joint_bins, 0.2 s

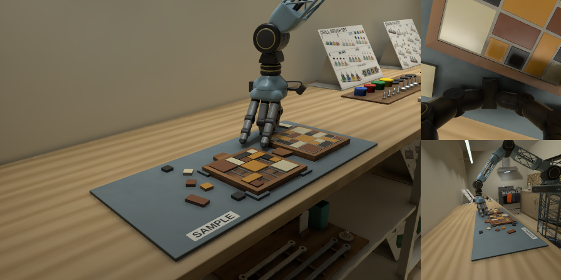R joints 31 53 21 89 -24 43 -92, 770 -219 17, 0 1 -100, -3 100 1, 14, tips 0 -21 158, 30 119 162, 0 16 161, -30 124 158. Torso joints 556. Camera 378 738 376, 50 -79 -35, -85 -52 -3

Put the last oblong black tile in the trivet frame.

128 128 128 128 128 128 128 21 128 127 128 128 126 130 128 128 128 128 126 129 128
